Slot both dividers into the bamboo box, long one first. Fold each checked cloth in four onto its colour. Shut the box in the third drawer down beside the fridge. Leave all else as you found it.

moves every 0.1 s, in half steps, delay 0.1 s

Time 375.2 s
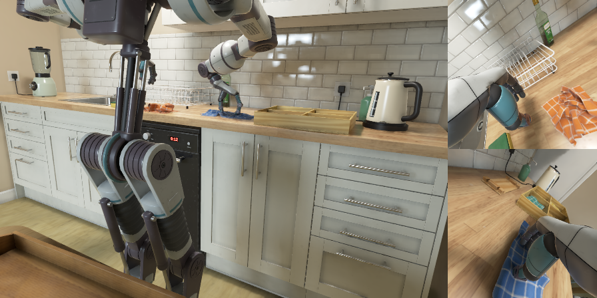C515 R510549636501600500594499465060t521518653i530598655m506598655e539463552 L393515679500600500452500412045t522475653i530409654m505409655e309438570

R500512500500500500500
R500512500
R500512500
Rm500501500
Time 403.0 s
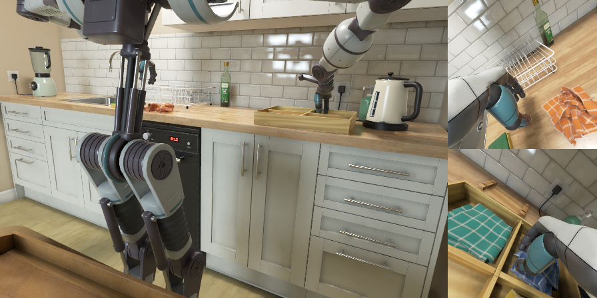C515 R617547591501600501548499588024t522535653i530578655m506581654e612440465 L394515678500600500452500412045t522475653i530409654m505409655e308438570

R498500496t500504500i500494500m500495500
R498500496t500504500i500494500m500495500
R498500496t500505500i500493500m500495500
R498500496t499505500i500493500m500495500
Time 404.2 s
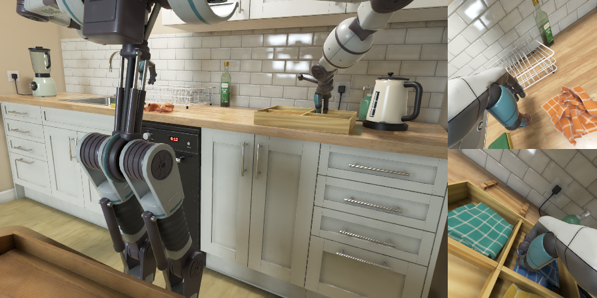C515 R616547589501600501548499588003t522542654i530564655m506567655e612440463 L393515678500600500452500412045t522475653i530409654m505409655e309438570

Rt503533487i499479491m501489494
hold
hold
Rt504532487
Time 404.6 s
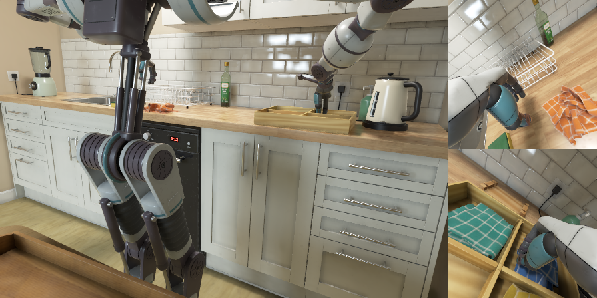C515 R616547589501600501548499588000t520545654i526563655m506567655e612440463 L393515678500600500452500412045t522475653i530409654m505409655e308438570

Ri503479491
hold
hold
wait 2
R499500498
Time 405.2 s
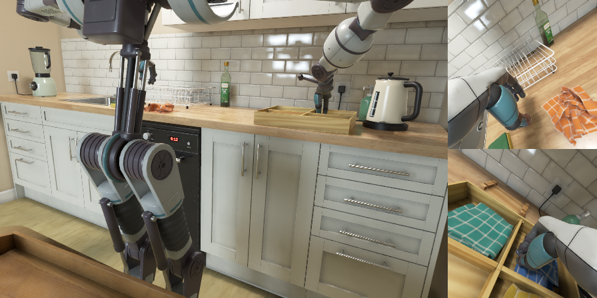C515 R616547589501600501548499588000t521545654i529563655m506567655e612440463 L394515678500600500452500412045t522475653i530409654m505409655e309438570

R499496498
R497488499
R498482501
R500476500
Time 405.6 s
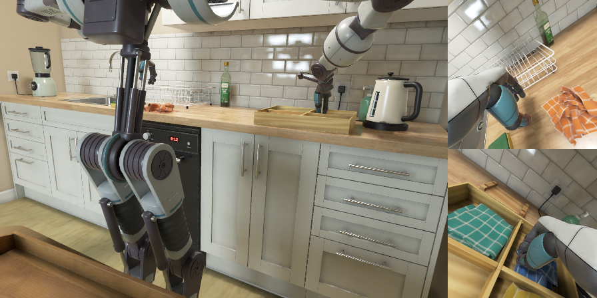C515 R615545589501600501548499588000t521545654i529563655m506567655e612439462 L394515678500600500452500412045t522475653i530409654m505409655e308438570

R499474498
R497474499e499484494
R497478499e500484496
R497478499e500486496
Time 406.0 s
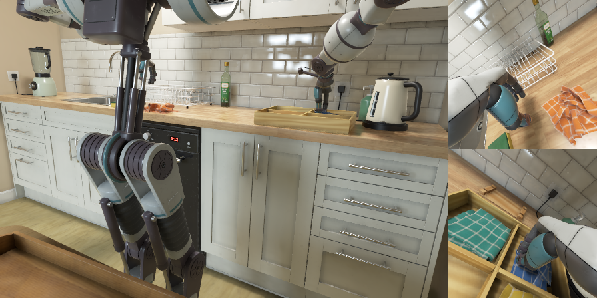C515 R615540589501600501548499588000t521545654i529563655m506567655e613437461 L394515678500600500452500412045t522475653i530409654m505409655e308438570

R499484498
R500482500
R499492498
hold
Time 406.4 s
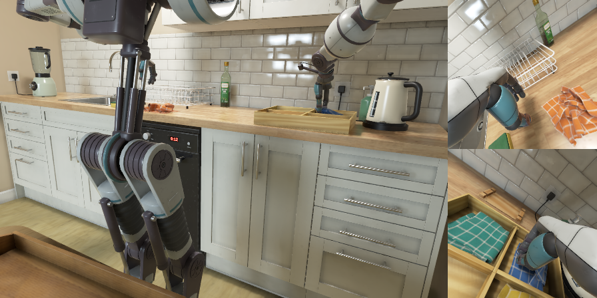C515 R615536588501600501548499588000t521545654i529563655m506567655e613435459 L394515678500600500452500412045t522475653i530409654m505409655e309438570

hold
hold
R501496502
R505492502
R511486503
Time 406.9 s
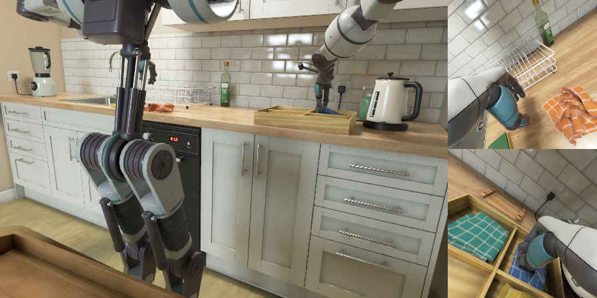C515 R615536588501600501548499588000t521545654i529563655m506567655e613434459 L394515678500600500452500412045t522475653i530409654m505409655e309438570

R513484504
R515480503
R516480505
R517482507
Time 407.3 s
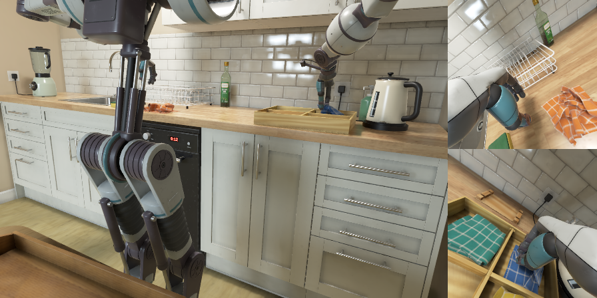C515 R617532589501600501548499588000t521545654i529563655m506567655e613433459 L394515678500600500452500412045t522475653i530409654m505409655e309438570

R517486507
R518490509
R520494512e497492513
R521500514e497494515
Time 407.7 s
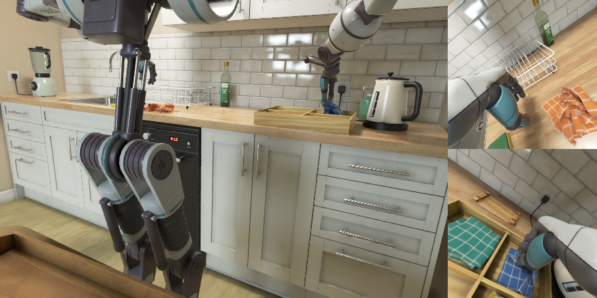C515 R621529591501600501548499588000t521545654i529563655m506567655e612432459 L394515678500600500452500412045t522475653i530409654m505409655e309438570

R523502515e497498515
R523504515
R523504515
R522504516
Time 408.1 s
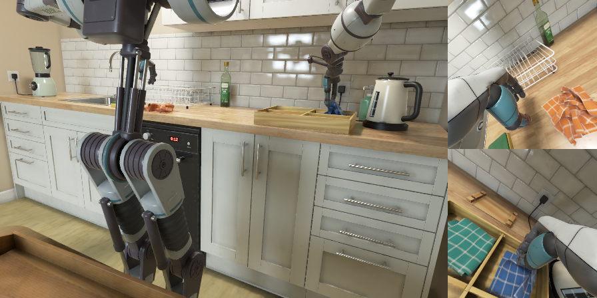C515 R626529594501600501548499588000t521545654i529563655m506567655e612431463 L394515678500600500452500412045t522475653i530409654m505409655e309438570

R521502514
R521502514
R521502514502500499500
R514502511
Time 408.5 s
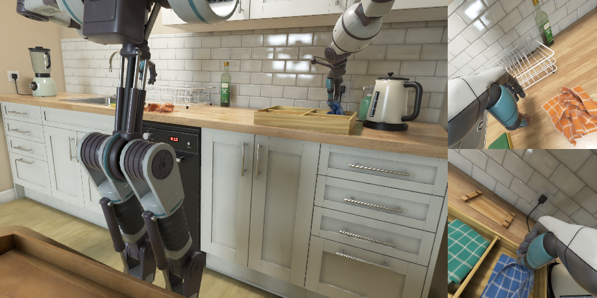C515 R631530597501600501548499588000t521545654i529563655m506567655e611433467 L394515678500600500452500412045t522475653i530409654m505409655e309438570

R510502506
hold
R502500499
hold
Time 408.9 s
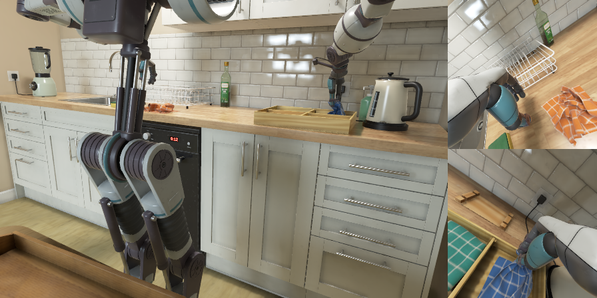C515 R633530599501600501548499588000t521545654i529563655m506567655e611433468 L394515678500600500452500412045t522475653i530409654m505409655e309438570

hold
hold
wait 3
R496498497
R494496496502500499500
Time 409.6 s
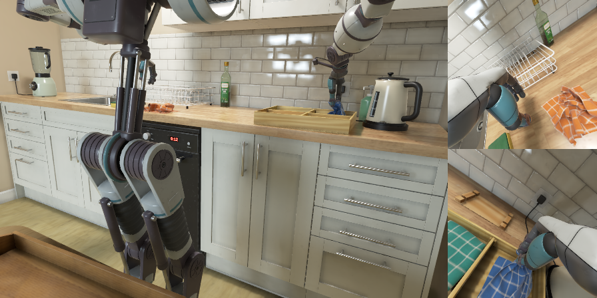C515 R633530599501600501548498588000t521545654i529563655m506567655e611433468 L394515678500600500452500412045t522475653i530409654m505409655e309438570

R489494492504500498500
R483492489505500497500e504492478
R479490486507500496500e505492475
R478488487509500495500
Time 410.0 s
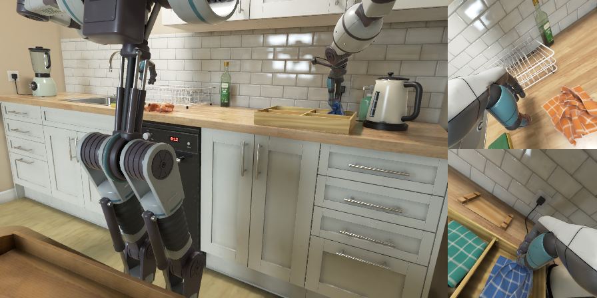C515 R631529597502600504548496588000t521545654i529563655m506567655e611433465 L394515678500600500452500412045t522475653i530409654m505409655e309438570

R478488487509500495500
R478490487507500496500
R481496485507500496500
R479500486509500495500
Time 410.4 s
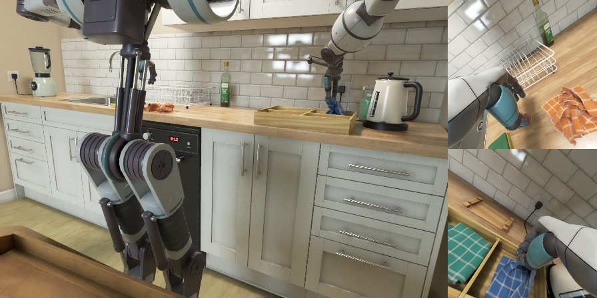C515 R626526594506599510548488587000t521545654i529563655m506567655e613433458 L393515678500600500452500412045t522475653i530409654m505409655e308438570

R480504483509500495500
R480506483511498495500
R480510483511500495500
R480514483511500495500e502518474
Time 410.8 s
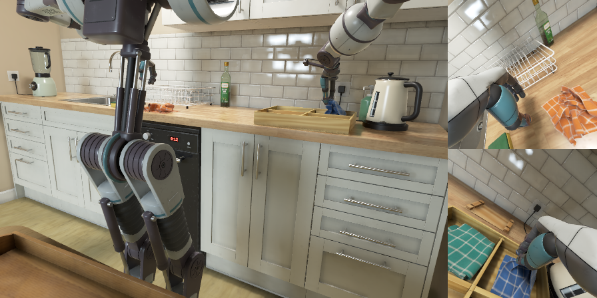C515 R622527591510598517547481586000t521545654i529563655m506567655e614437451 L394515678500600500452500412045t522475653i530409654m505409655e308438570

R480514483511500495500
R479514481511500495500
R482512482511500495500
R483510484509498495500
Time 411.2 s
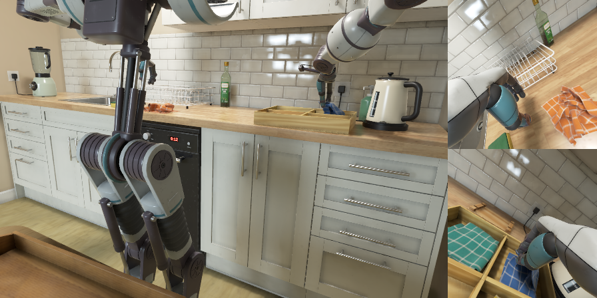C515 R618529588514596525546472584000t521545654i529563655m506567655e614441446 L394515678500600500452500412045t522475653i530409654m505409655e308438570

R486508489507498496500
R492504493505500497500
hold
R500502500
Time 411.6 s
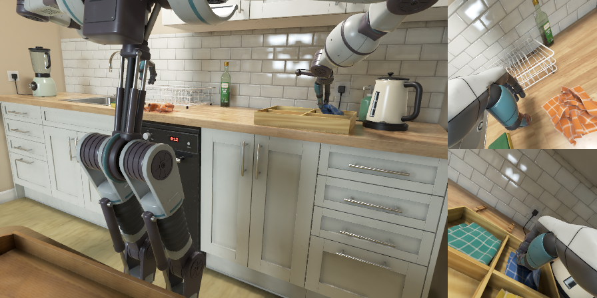C515 R615531585517594530545466583000t521545654i529563655m506567655e614445441 L394515678500600500452500412045t522475653i530409654m505409655e308438570

hold
hold
hold
R501502502
R502506504496500502500
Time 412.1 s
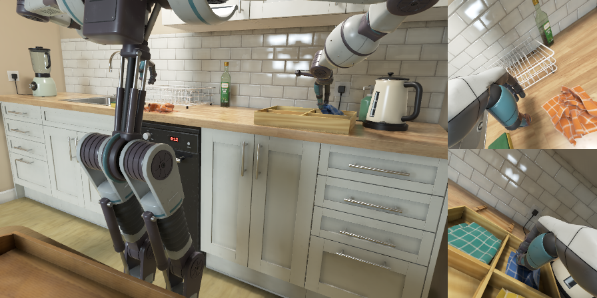C515 R615531585516594530545466583000t521545654i529563655m506567655e614445442 L394515678500600500452500412045t522475653i530409654m505409655e308438570

R505514506495500503500
R506518508493500504500
R507522510491500505500
R508518512491500505500
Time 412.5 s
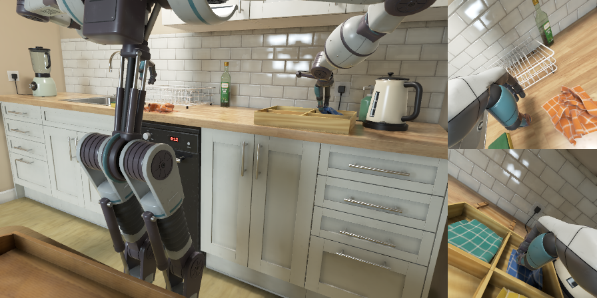C515 R616535587514596525546471584000t521545654i529563655m506567655e614445446 L394515678500600500452500412045t522475653i530409654m505409655e308438570

R507518510491500505500e498486530
R509518509491500505500
R506514508493500504500
R502512504
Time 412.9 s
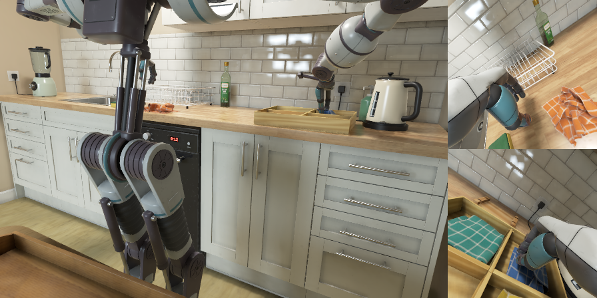C515 R618539589511598519546478586000t521545654i529563655m506567655e613442452 L393515678500600500452500412045t522475653i530409654m505409655e309438570

hold
R500498500
hold
hold
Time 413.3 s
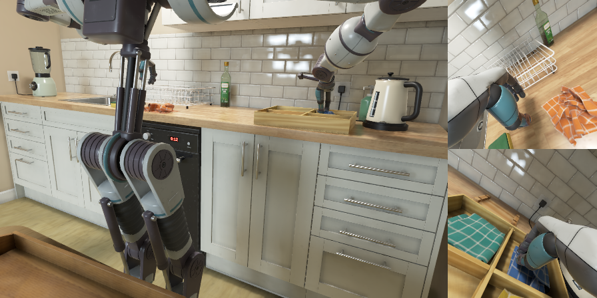C515 R618539589511598519547479586000t521545654i529563655m506567655e613442452 L394515678500600500452500412045t522475653i530409654m505409655e309438570

hold
R499498498498500501500
R498498496t502522492i500489495m500496497
R498496496t501503497i501506499m500507499
R497498495t500489499i500518499m500513499
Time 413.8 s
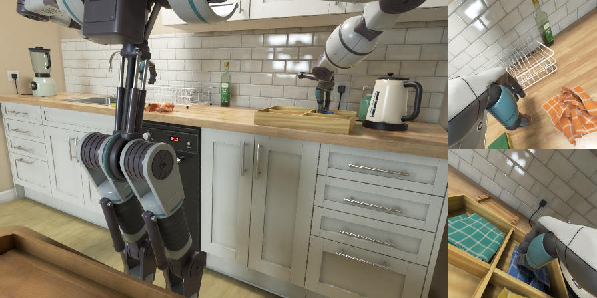C515 R618539588510598518547479586001t522545654i530564655m506569655e613442452 L394515678500600500452500412045t522475653i530409654m505409655e309438570

R498496496t500486500i500519500m500514500
R498498496t499486501i500515500m500511501
R498498496t500495500i500505500m500504500
R497498495t500499500
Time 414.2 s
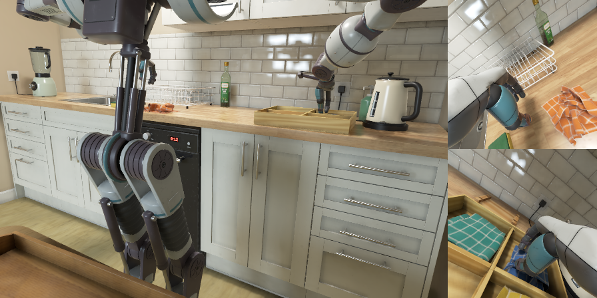C515 R617538588510598518547479586031t521532653i530584655m506584655e614442451 L394515678500600500452500412045t522475653i530409654m505409655e309438570

R497496495m500499500
R497496495
R497496495
R498494496
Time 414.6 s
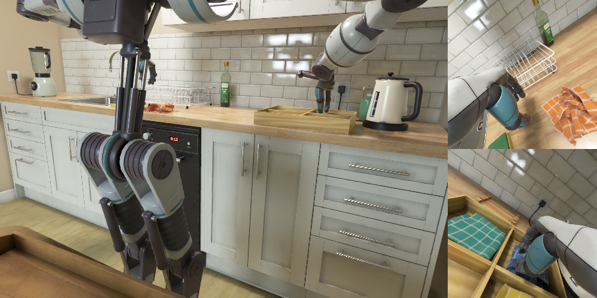C515 R617538587510598518547479586031t522532653i530584654m506583654e614442450 L394515678500600500452500412045t522475653i530409654m505409655e309438570

R496488497
R497478499496500502500
R497468499496500505500
R496458502496500505500
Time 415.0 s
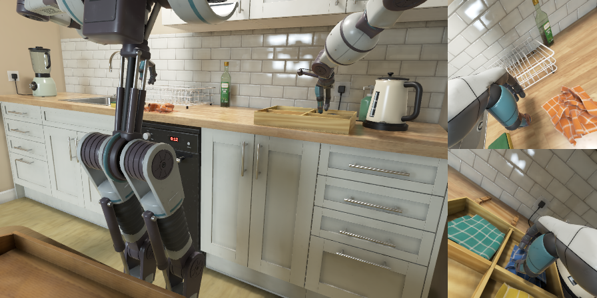C515 R616535586510598517547480586031t522532653i530584654m506583655e614440448 L394515678500600500452500412045t522475653i530409654m505409655e309438570

R496456500493500504500e499468503
R496456502493500504500e499466503
R498472501
hold
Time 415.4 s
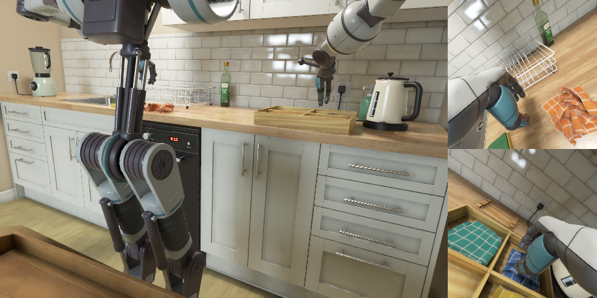C515 R615526586507599513547485587031t522532653i530584654m506583655e614434448 L394515678500600500452500412045t522475653i530409654m505409655e309438570

hold
hold
hold
hold
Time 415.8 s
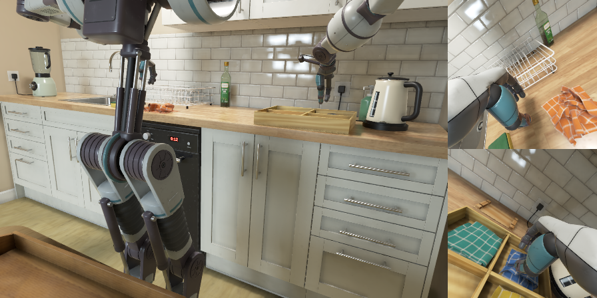C515 R615525586507599513547486587031t522532653i530584654m506583655e614434448 L394515678500600500452500412045t522475653i530409654m505409655e308438570

R488498506t500497500i500503500m500503500
R472498515498500501500
R447498527t500498500
R427496537496498500500e495490552
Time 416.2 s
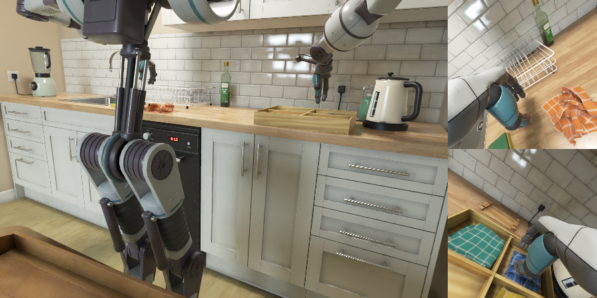C515 R611524588506599512548487587036t521530653i530586654m506586655e613434450 L394515678500600500452500412045t522475653i530409654m505409655e309438570

R412496543494498501500e493484564
R409492546496498502500e490486568
R408494545496498502500e488490569
R408492545496498502500e484490573
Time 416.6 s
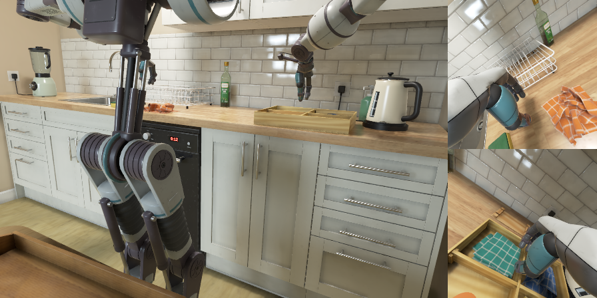C515 R592523597505599509546489588036t521530653i530586654m506586655e612432463 L393515679500600500452500412045t522475653i530409654m505409655e309438570

R410494544495498503500e480490575
R411494546495498503500e477490577
R408496545496498502500e475492578
R407494547496498502500e472494577
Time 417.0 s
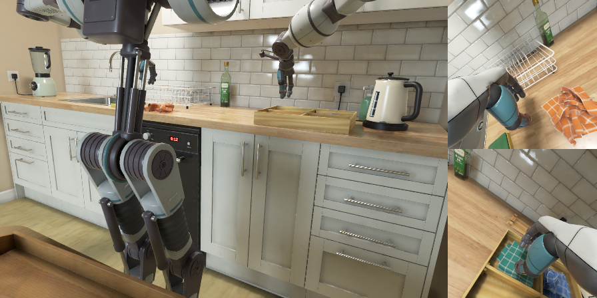C515 R572522606503600506545493589036t521530653i530586654m506586655e608430479 L394515678500600500452500412045t522475653i530409654m505409655e309438570

R408494545496498502500e469494579
R408494545496498502500e465492576
R407500543e462498575
R407498543498498501500e458498576
